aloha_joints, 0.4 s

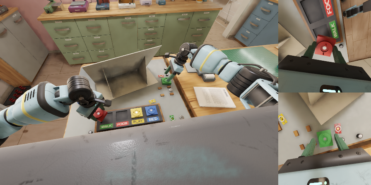R joints 78 37 -73 57 -88 74 -68, 587 -285 76, 4 34 -94, 99 -13 0, 63. L joints 66 40 -70 120 -116 99 -49, 361 156 102, 1 -1 -100, -84 54 -1, 54. Torso joints 503. Base. Head -9 54. Camera 105 -11 598, 58 -9 -81, -16 -99 0
[1.147, 0.691, -1.227, 2.091, -2.020, 1.724, -0.861, 0.49, 1.359, 0.638, -1.268, 0.996, -1.542, 1.297, -1.183, 0.57, 0.503, 0.000, 0.000, 0.000, -0.157, 0.944]

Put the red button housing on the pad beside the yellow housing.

[1.177, 0.503, -1.272, 2.008, -2.051, 1.757, -0.449, 0.40, 1.360, 0.640, -1.267, 0.999, -1.542, 1.297, -1.182, 0.57, 0.502, 0.000, 0.000, 0.000, -0.157, 0.944]
